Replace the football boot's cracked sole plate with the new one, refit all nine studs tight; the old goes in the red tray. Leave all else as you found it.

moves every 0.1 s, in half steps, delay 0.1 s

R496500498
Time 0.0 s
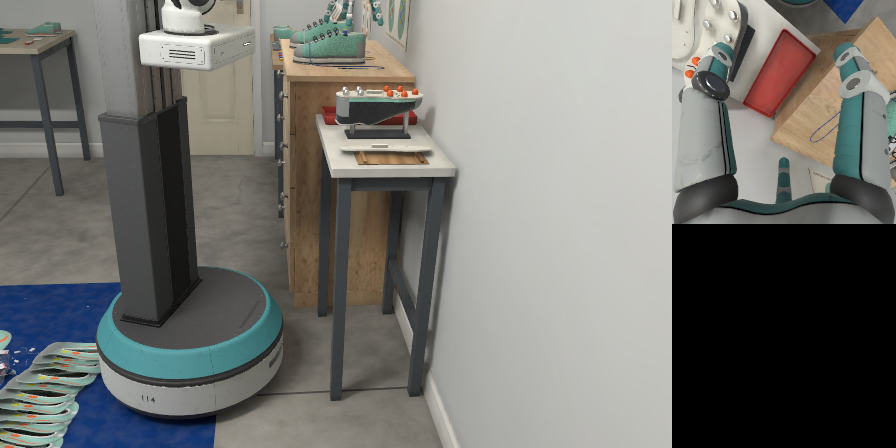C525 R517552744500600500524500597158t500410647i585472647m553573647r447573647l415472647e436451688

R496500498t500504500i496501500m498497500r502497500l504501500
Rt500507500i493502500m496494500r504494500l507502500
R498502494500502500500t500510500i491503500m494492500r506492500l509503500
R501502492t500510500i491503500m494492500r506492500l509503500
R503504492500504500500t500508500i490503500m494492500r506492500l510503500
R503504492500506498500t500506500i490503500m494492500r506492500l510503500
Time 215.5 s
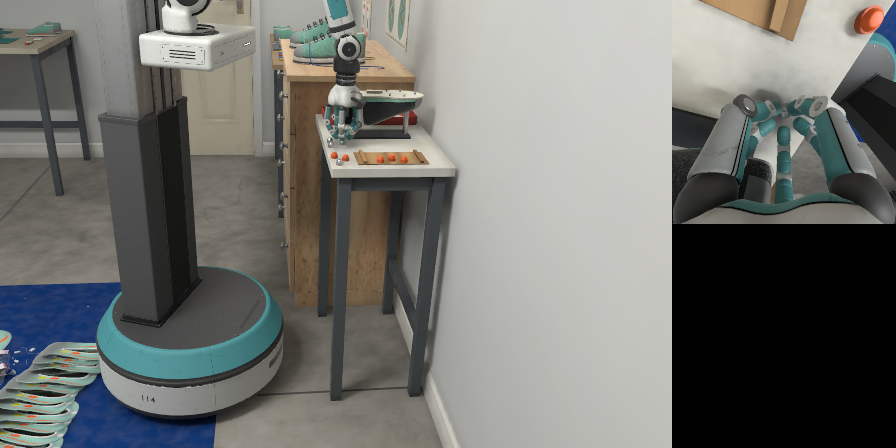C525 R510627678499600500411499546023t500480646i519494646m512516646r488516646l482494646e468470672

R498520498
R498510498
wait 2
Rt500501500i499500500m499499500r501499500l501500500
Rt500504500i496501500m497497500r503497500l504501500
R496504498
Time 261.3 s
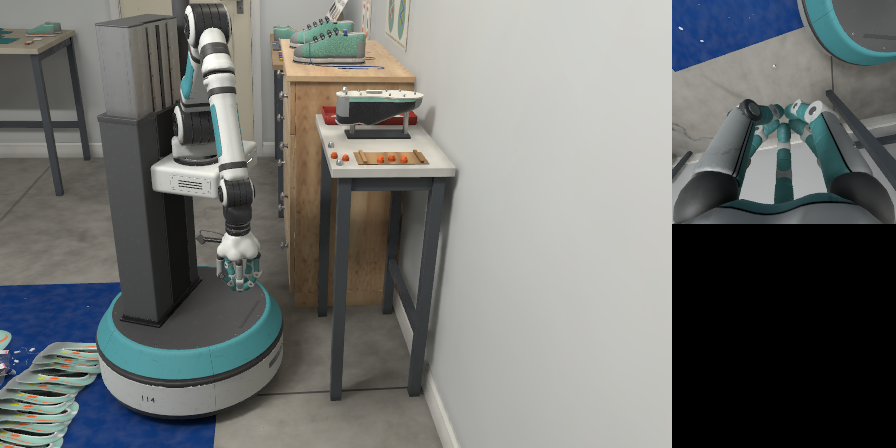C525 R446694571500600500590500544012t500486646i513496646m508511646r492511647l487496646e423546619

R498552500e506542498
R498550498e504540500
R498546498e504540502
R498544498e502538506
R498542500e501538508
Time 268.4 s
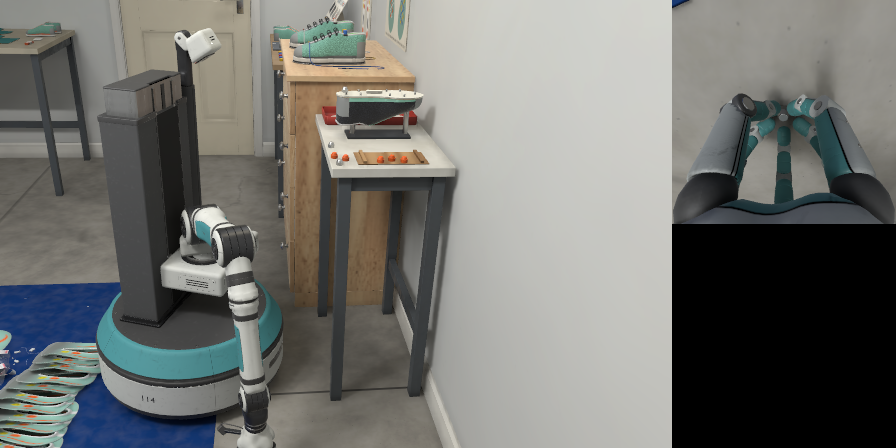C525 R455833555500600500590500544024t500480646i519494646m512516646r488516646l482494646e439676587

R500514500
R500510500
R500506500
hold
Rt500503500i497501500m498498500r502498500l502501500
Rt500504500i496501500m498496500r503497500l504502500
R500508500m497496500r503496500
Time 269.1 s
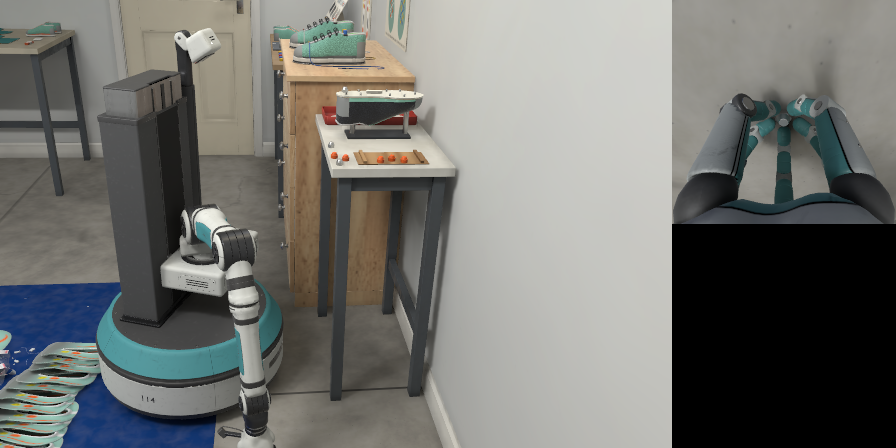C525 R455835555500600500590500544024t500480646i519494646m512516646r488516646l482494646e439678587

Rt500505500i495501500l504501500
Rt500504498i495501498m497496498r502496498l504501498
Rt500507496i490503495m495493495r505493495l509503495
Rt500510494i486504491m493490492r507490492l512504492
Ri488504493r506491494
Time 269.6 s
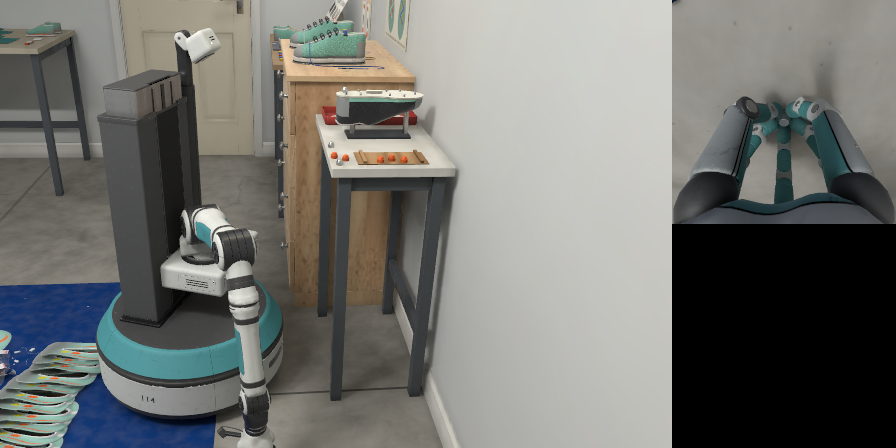C525 R455835555500600500590500544014t500483646i516495646m509512646r492511645l486496646e439678587

Rt500508496i488504493m494492494
hold
hold
R502504500
R502500500
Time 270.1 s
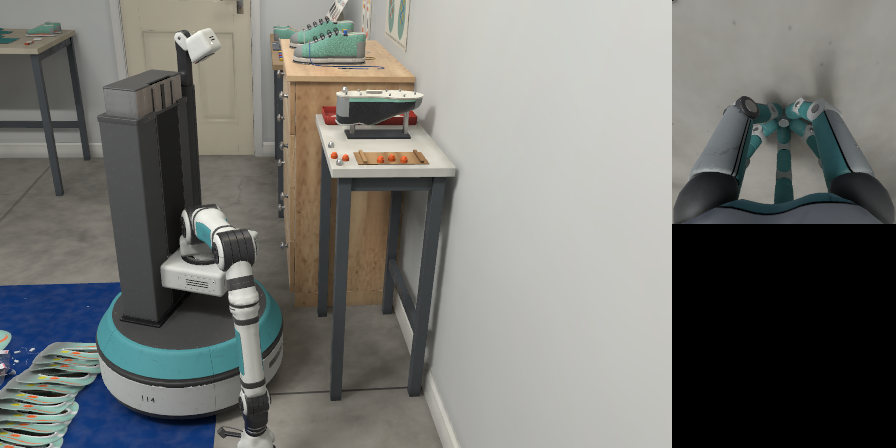C525 R455835555500600500590500544013t500484646i515496646m508511645r492511645l486496645e439678587

R500492500
R500484500r506493495l511503494
R500468500
R498452500
R498434498
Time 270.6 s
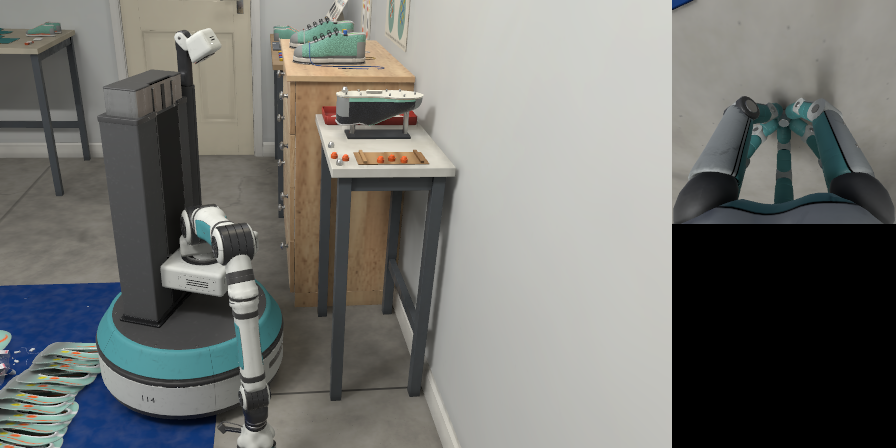C525 R455830555501600500590500544013t500484646i515496646m508511645r492511645l486496645e439674588

R500418500502500500500
R500404500
R498394500
R498388498
R500388498
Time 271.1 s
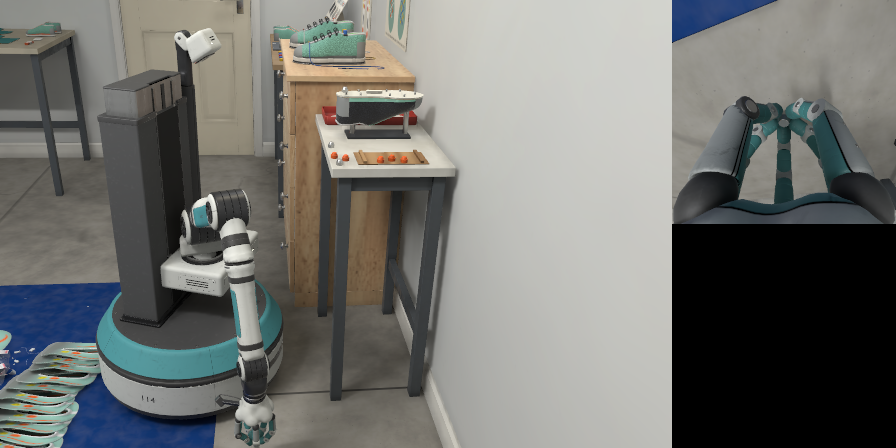C525 R455804555501600500590500544013t500484646i515496646m508512645r492511645l486496645e435654595

R500390500
R498392500
R498398498
R498410498
R500430498
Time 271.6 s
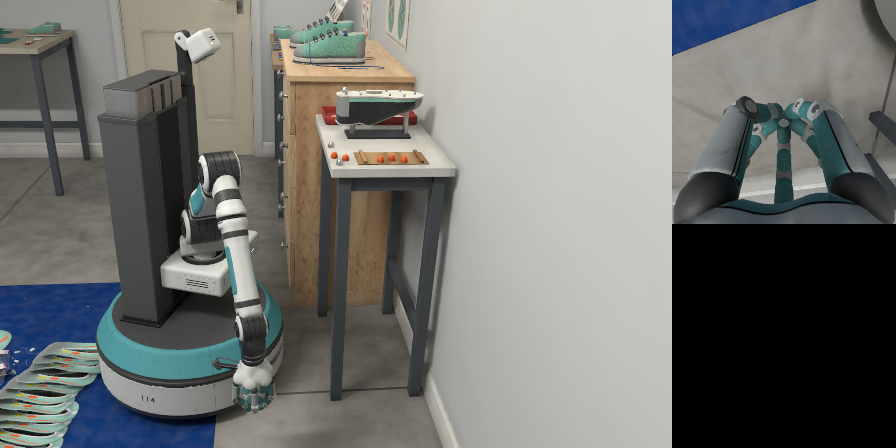C525 R455774554501600500590500544013t500484646i515496646m508512645r492511645l486496645e428634610

R500446500
R498464500i488502493m495491495
R498480500
R500492500
R500500498
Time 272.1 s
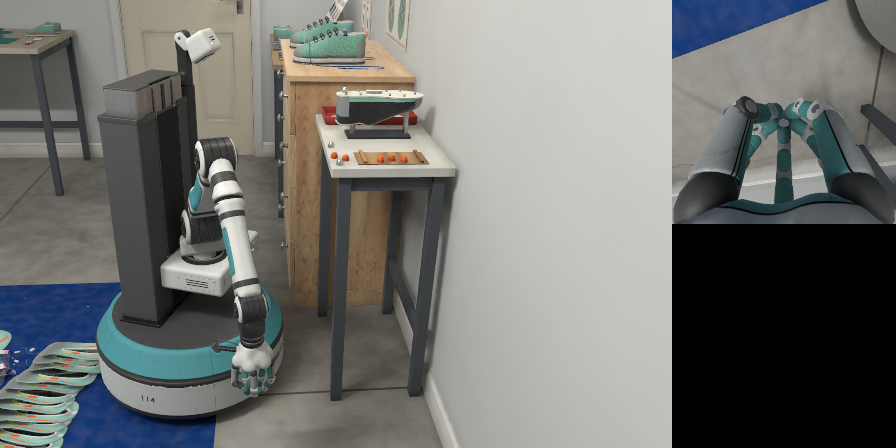C525 R454762555500600500590500544013t500484646i515496646m508511645r492511645l486496645e424627617

hold
hold
hold
R500498500
R500492500e502486506
R498484500e502478504
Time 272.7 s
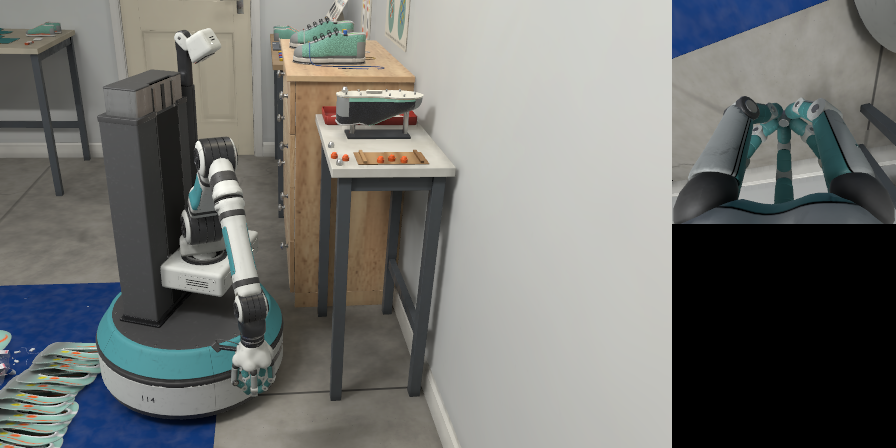C525 R455761554500600500590500544013t500484646i515496646m508511645r492511645l486496645e424626618

R498476500e502470504
R498470500e502464504
R500464498e502458504
R500458498e502456506
R500452500e499452510
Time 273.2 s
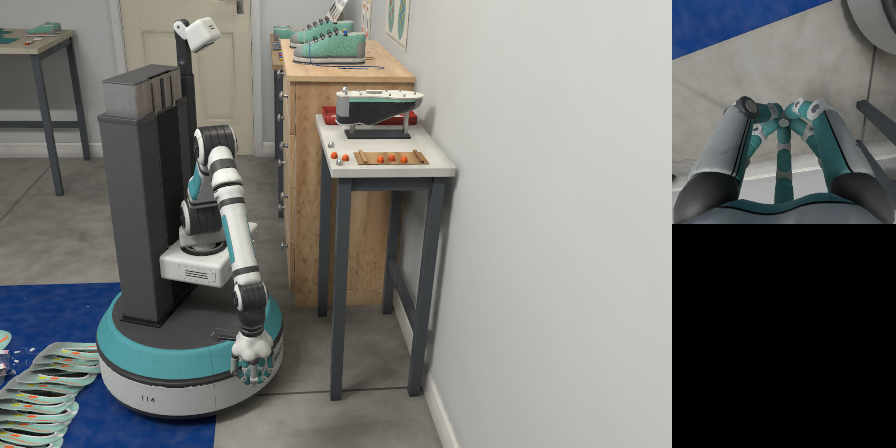C525 R455753554500600500590500544013t500484646i515496646m508511645r492511645l486496645e424619618

R498454500e499452510
R498458500e501454508
R498460500e502456506
R500462498e502456504
R500462498e502456504
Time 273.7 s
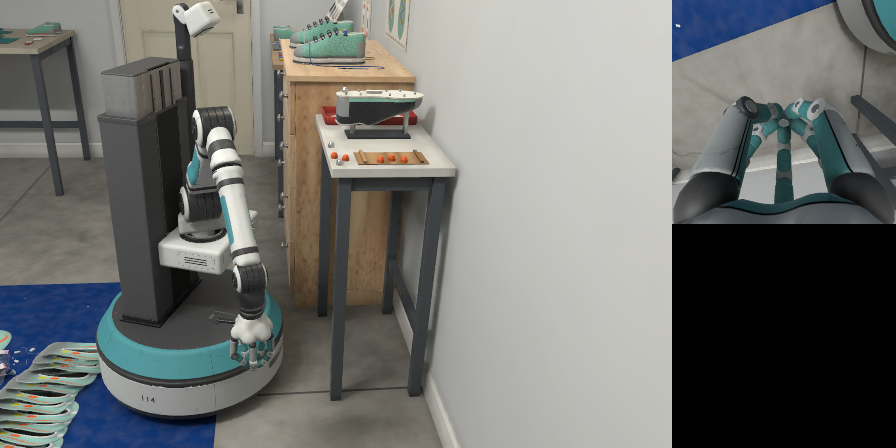C525 R455740555500600500590500544013t500484646i515496646m508511645r492511645l486496645e424607618

R498460500e502456506
R498462500e502456506
R498462500e502456506
R500462498e502456504
R500462498e504456504
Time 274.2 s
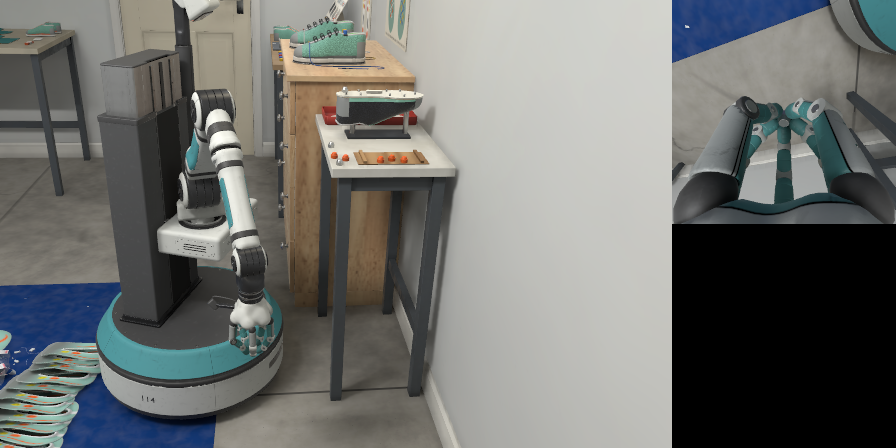C525 R455729555500600500590500544013t500484646i515496646m508511645r492511645l486496645e424596618

R498462500e502456506
R498462500r505493495l512502493e502456506
R498462500e502456504
R500460498e502454506
R498460498e502456506
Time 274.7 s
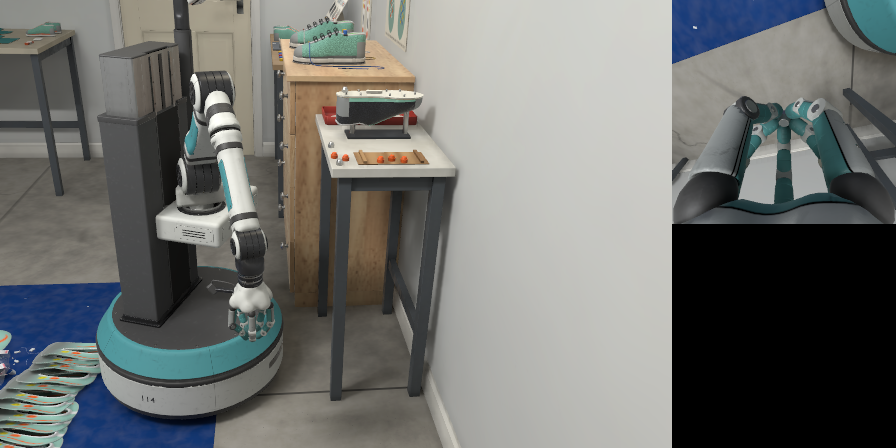C525 R455717555500600500590500544013t500483646i515496646m508511645r492511645l487495645e424584618

R498462500e502458506
R498464500e504458504
R500462498e504456504
R500460498e502454506
R498460500e501454508
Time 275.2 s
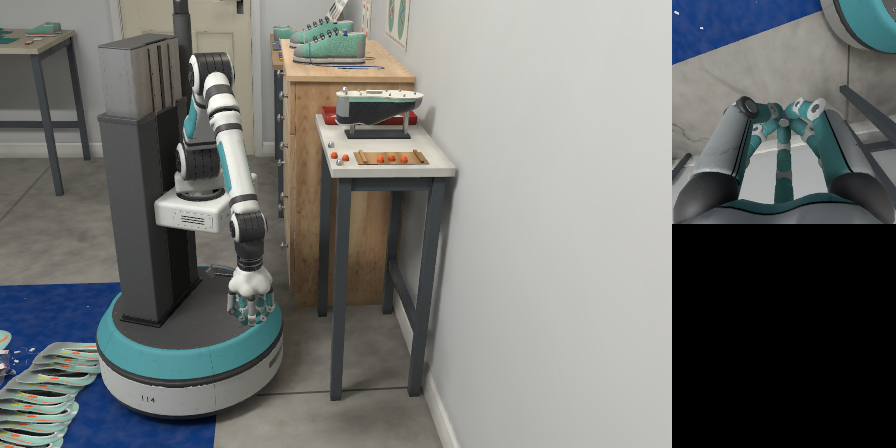C525 R455706554500600500590500544013t500483646i515496646m508511645r492511645l487495645e424573618

R498460500e501456508
R498464498e502458506
R498464498e504458504
R498462500e504456506
R498460500e504456506
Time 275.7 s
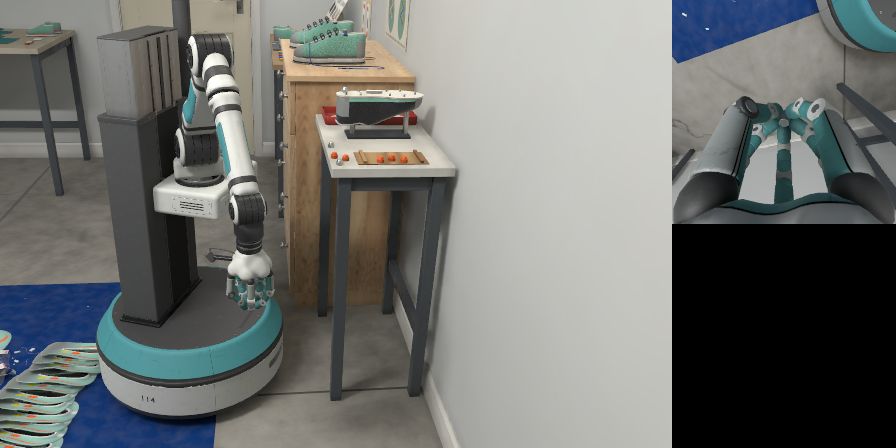C525 R455695554500600500590500544013t500483646i515496646m508511645r492511645l487495645e423562618

R498462498e504456506
R498462498e504456504
R500460500e504454506
R500462500e504454506
R498466498r505494496l511503493e504458502
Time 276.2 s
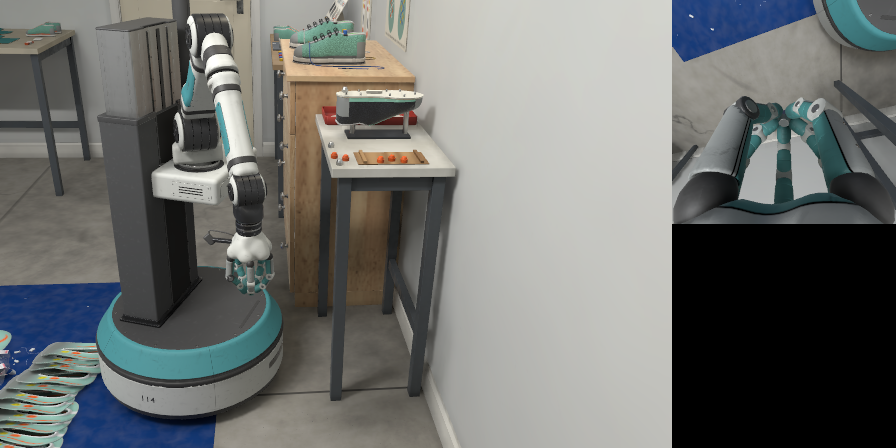C525 R455684555500600500590500544013t500483646i515496646m508511645r492511645l487495645e424551618

R498474498e506462500
R498480500e504470502
R498488500e504480506
hold
hold
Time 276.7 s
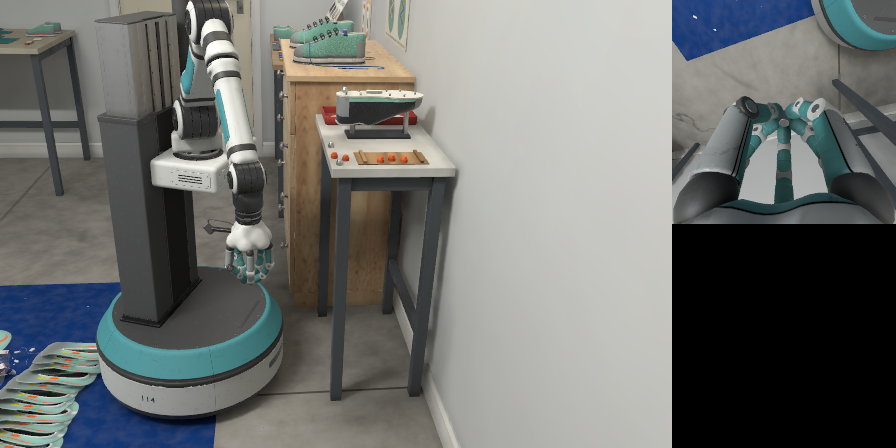C525 R455678555500600500590500544013t500484646i515496646m508511645r492511645l487495645e424543617

hold
R498496498
R498492498e504486506
R498484498e504478506
R498478500e504472506
R498472500e504466506
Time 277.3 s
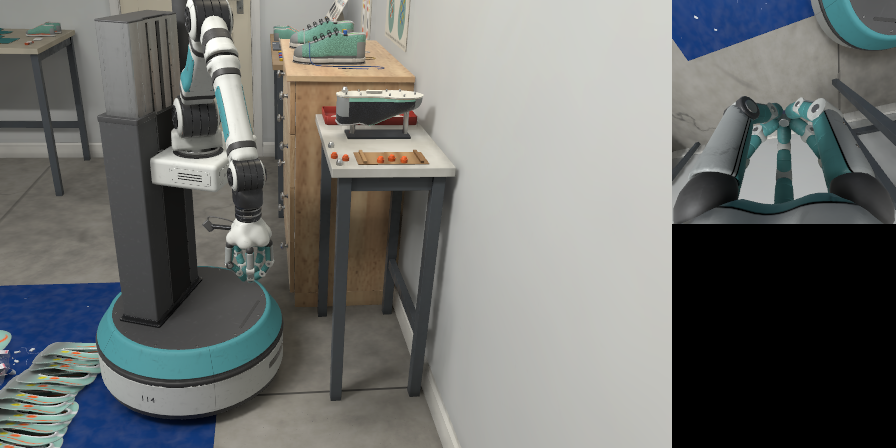C525 R455675554500600500590500544013t500484646i515496646m508511645r492511645l487495645e424540617

R498464498e504458506
R498458498e503454508
R498452500e501452512
R498454500e501454512
R498458498e501456510
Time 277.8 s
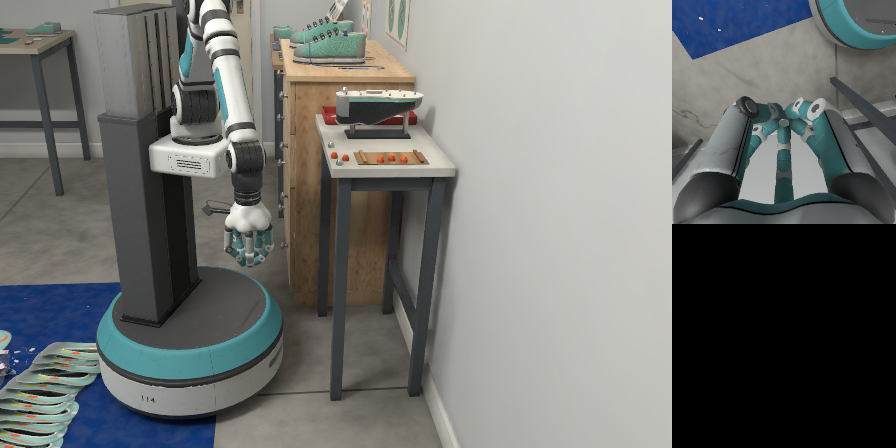C525 R455664555500600500590500544013t500484646i515496646m508511645r492511645l487495645e424530618

R498464498e504458506
R498464498e504458506
R498462500e504458506
R498464500e504456506
R498462498t500509495i487502493r504494497l511503494e504456506
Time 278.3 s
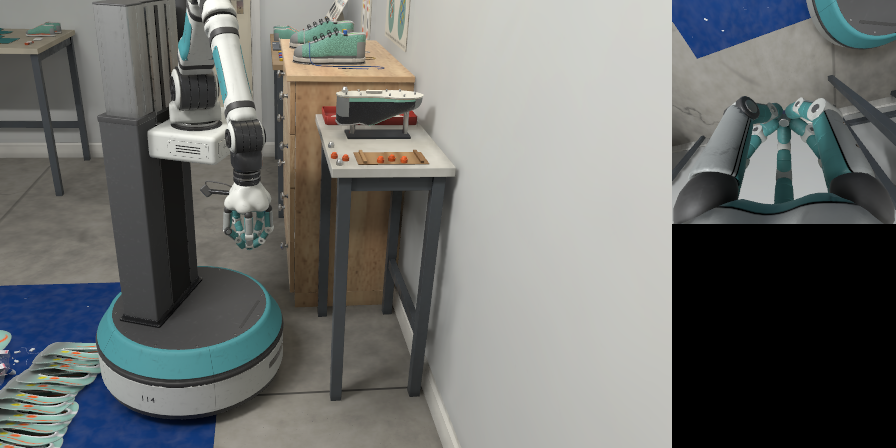C525 R455653555500600500590500544013t500484646i515496646m508511645r492511645l487495645e423519618

R498460498e503456508
R498460498e503456508
R498464500e504456506
R498462498e504456506
R498460498e503456508
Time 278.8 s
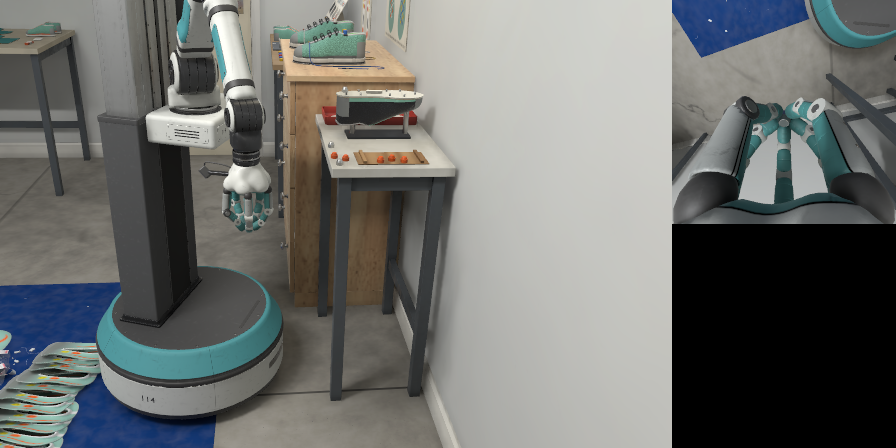C525 R455642555500600500590500544013t500484646i515496646m508511645r492511645l486496645e423508618

R498462498e503456508
R498464500e504456506
R498464500e506456506
R498460498e503454508
R498460498i487503493m494491494r505493495e503456508
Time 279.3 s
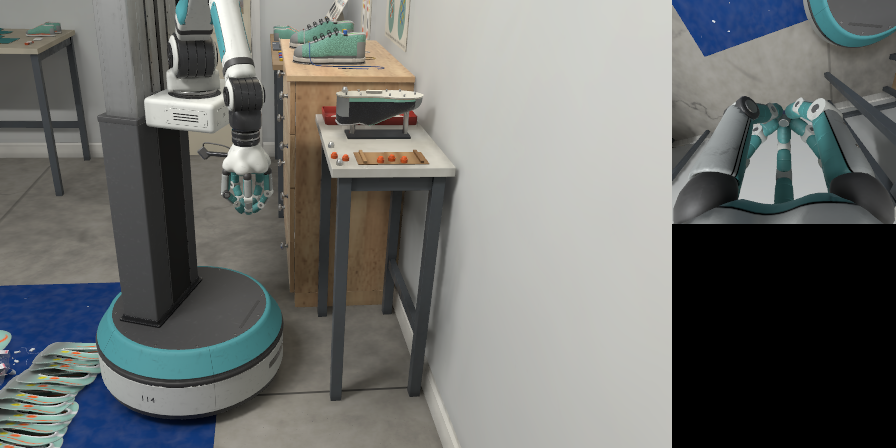C525 R455631555500600500590500544013t500484646i515496646m508511645r492511645l486496645e423497618

R498464498e504456506
R498462498e504456506
R498460498e503454508
R498458498e503454510
R498462500e503456508
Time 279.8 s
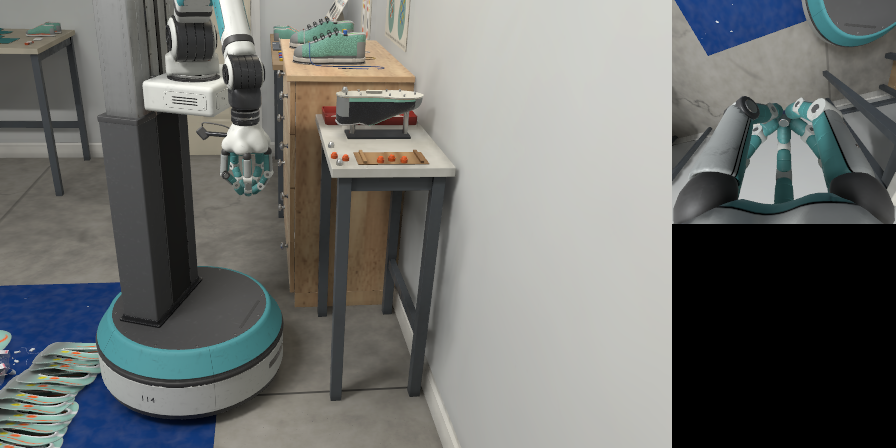C525 R455620555500600500590500544013t500484646i515496646m508511645r492511645l486496645e423486618

R498464498e504456506
R498462498e504456506
R498462498e503456508
R496462500e503456508
R496462498e503456508
